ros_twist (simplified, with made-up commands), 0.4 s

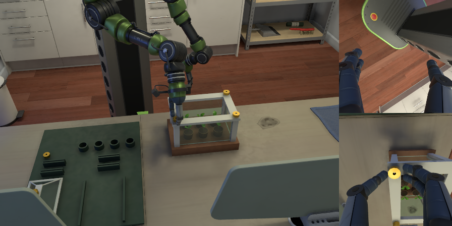R 568 -101 928, -2 -1 -100, -93 37 2, 29, tips 0 -24 145, 12 23 146, -12 22 146. L 78 218 704, -28 -20 -94, -77 -53 34, 126, tips 0 75 145, 12 -74 147, -12 -74 147. Base. Camera 1292 -555 1640, -67 39 -63, 52 85 -3

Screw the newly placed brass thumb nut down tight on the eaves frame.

right_twist: {linear: {x: 0.001, y: -0.001, z: 0.000}, angular: {x: -0.01, y: -0.01, z: 0.72}}
right_gripper: {position: 0.029}
right_thumb: {thumb_x: 0.000, thumb_y: 0.000, thumb_z: 0.000}
right_index: {index_x: 0.000, index_y: 0.000, index_z: 0.000}
right_middle: {middle_x: 0.000, middle_y: 0.000, middle_z: 0.000}
left_twist: {linear: {x: 0.000, y: 0.000, z: 0.000}, angular: {x: 0.00, y: 0.00, z: 0.00}}
left_gripper: {position: 0.126}
left_thumb: {thumb_x: 0.000, thumb_y: 0.000, thumb_z: 0.000}
left_index: {index_x: 0.000, index_y: 0.000, index_z: 0.000}
left_middle: {middle_x: 0.000, middle_y: 0.000, middle_z: 0.000}
cmd_vel: {linear: {x: 0.000, y: 0.000}, angular: {z: 0.000}}
